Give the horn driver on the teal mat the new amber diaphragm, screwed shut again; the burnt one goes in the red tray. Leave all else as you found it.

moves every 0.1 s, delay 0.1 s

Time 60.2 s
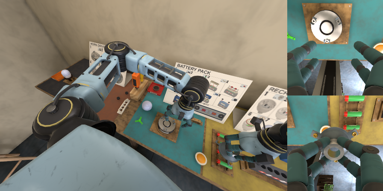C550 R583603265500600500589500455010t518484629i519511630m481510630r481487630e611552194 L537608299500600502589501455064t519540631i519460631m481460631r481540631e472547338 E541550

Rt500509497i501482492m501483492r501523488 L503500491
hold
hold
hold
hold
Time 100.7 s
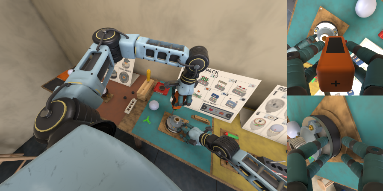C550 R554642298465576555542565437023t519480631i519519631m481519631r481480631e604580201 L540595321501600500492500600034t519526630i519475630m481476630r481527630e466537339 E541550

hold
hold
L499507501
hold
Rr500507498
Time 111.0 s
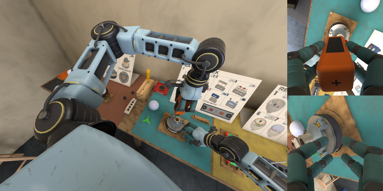C550 R556634294465577554542564436021t519482630i519519631m481519631r481488629e606576196 L536583307501600501517499599034t519525630i519475630m481476630r481527630e466532337 E541550

R520451469t500482500i500518500m500518500r500477501 L483497528500524501500
R520452468t500471500i500529500m500529500r500468501 L483498528500524501500
R519455470t500466500i500535500m500535500r500463500 L483498528500524500500
R517459473 L482498528501524500500
R513467478 L482498528501524500500
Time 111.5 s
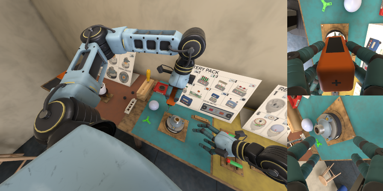C550 R565614282465577554542564436076t519452632i519545632m481545632r481455632e608563180 L529582320500600500551500586034t519525630i519475630m481476630r481527630e455535339 E541550

R509477484r500494499 L482498528501524500500
R506487491 L483498528500524500500m501541477e481503499
R502494496 L483498528500524500500
L482498528500524500500
L482497528501524500500
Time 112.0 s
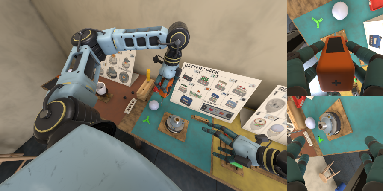C550 R569604276465577554542564436103t519440631i519559631m481560631r481440631e607558172 L523582332501600499578500563034t519525630i519475630m481476630r481527630e447537339 E541550

L482497528501524500500
L483498528501524500500
L483498528501523500500
L482498527500524500500
L482498527500524500500
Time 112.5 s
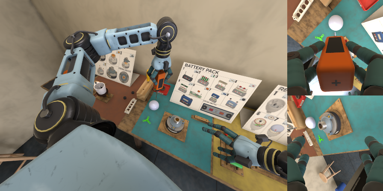C550 R569604276465577553542564436103t519440631i519560631m481560631r481440631e607558172 L515581345501600500595499531034t519525630i519475630m481476630r481527630e440539338 E541550

L482498528501524500500r500454472
L483497528501524500500
L483497528501524500500
L483498527500524500500
L483499527501524500500
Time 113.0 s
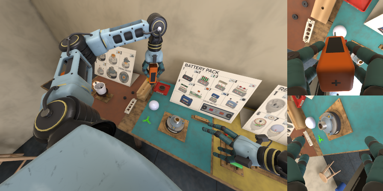C550 R569604276465577553542564436103t519440631i519560631m481560631r481440631e607558172 L508581357501600499600499496034t519525630i519475630m481476630r481527630e436541337 E541550

L482500528501524500500
L482501528501523500500
L481505530500521500500e497501499
L481511531500518500500e499502500
L484516525501513500500e497502499
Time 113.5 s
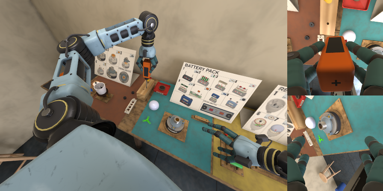C550 R569604276465577553542564436103t519440631i519560631m481560631r481440631e607558172 L501582370501600499593499462034t519525630i519475630m481476630r481527630e434542337 E541550

L490518516
R500499498 L495513507
R500499498
hold
hold
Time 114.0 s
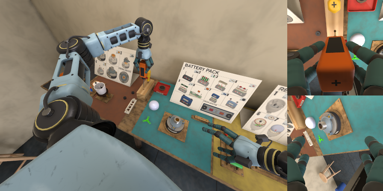C550 R569604275465577553542564436103t519440631i519560631m481560631r481440631e607558172 L497588378500600499588499452034t519525630i519475630m481476630r481527630e433543336 E541550

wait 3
R500500498 L500497497
hold
L500497497
hold
hold
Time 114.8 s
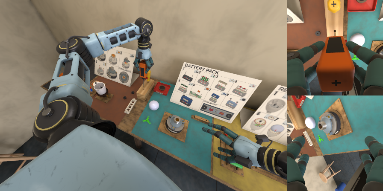C550 R569604275465577553542564436103t519440631i519560631m481560631r481440631e607558172 L497588377500600499588499452034t519525630i519475630m481476630r481527630e433543336 E541550

L499504499
L498511499
L498516498
L499517498
L500521498
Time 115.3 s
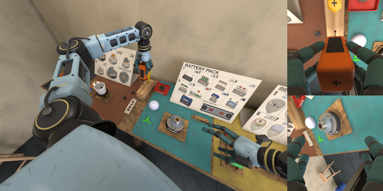C550 R569604275465577553542564436103t519440631i519560631m481560631r481440631e607558172 L497592377500600499588499452034t519525630i519475630m481476630r481527630e432544336 E541550

L500526498
L500531499
L499533499t500479493i500535484m500533485r500463482
L499528499t500493498i500513496m500512496r500486496
L499520498t500501500i500499500m500499500r500501500
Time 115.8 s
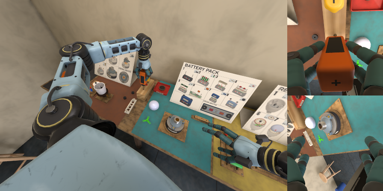C550 R569604275465577553542564436103t519440631i519560631m481560631r481440631e607558172 L497605377500600499588500452035t519525630i519475631m481476630r481527630e432548336 E541550

R500499498 L499511498t500503500i500497500m500497500r500503500
Lt500505500i500496500m500496500r500505500
Lt500516500i500484500m500483500r500516500
R500500499 Li500484500
Lt500510500i500489500m500488500r500509500
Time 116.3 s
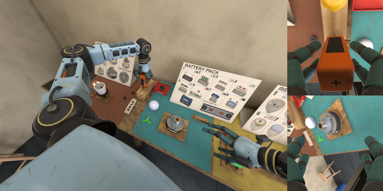C550 R569604275465577553542564436103t519440631i519560631m481560631r481440631e607558172 L497609377501600500588499452056t519537631i519464631m481465631r481537631e432549337 E541550

Lm500495500
hold
hold
L500491499
L500481499
L500465499
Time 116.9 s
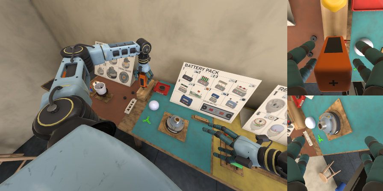C550 R569604275465577553542564436103t519440631i519560631m481560631r481440631e607558172 L497609377500600499588499452069t519543631i519457631m481457631r481543631e432549337 E541550

L499451498
L496444494
L492444489t500505500i500495500m500495500r500505500
L483453480t500517500i500483500m500483500r500517500
L476464472i500483500m500483500
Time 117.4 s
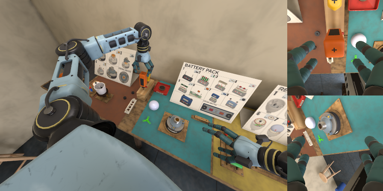C550 R569605275465577553542564436103t519440631i519560631m481560631r481440631e607558172 L495590376501600500588499452071t519544631i519457631m481457631r481544631e430545336 E541550

L475476472r500512500
L479485477
L488492486m500498500
L495497493
hold
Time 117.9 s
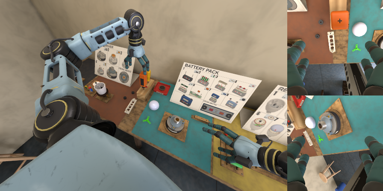C550 R569604275465577553542564436103t519440631i519560631m481560631r481440631e608558172 L487579367501600500588499452103t519560631i519440631m481440631r481560631e422544332 E541550

L499500498
hold
hold
hold
hold
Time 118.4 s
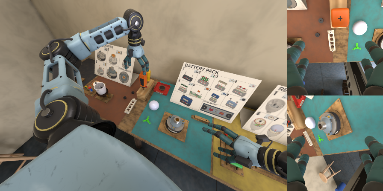C550 R569604275465577553542564436103t519440631i519560631m481560631r481440631e607558172 L487579366500600500588499452104t519560631i519440631m481440631r481560631e421544332 E541550

hold
L500499499
hold
hold
hold
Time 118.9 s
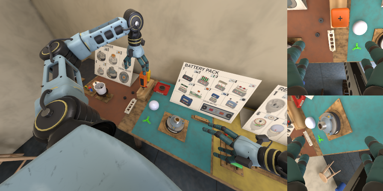C550 R569604275465577553542564436103t519440631i519560631m481560631r481440631e607558172 L487579366500600499588499452104t519560631i519440631m481440631r481560631e421544332 E541550

hold
hold
hold
hold
hold
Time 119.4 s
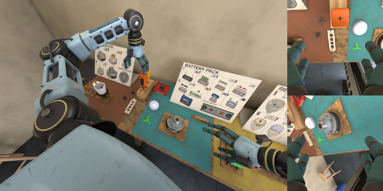C550 R569604275465577553542564436103t519440631i519560631m481560631r481440631e607558172 L487579366500600499588499452104t519560631i519440631m481440631r481560631e421544332 E541550

done
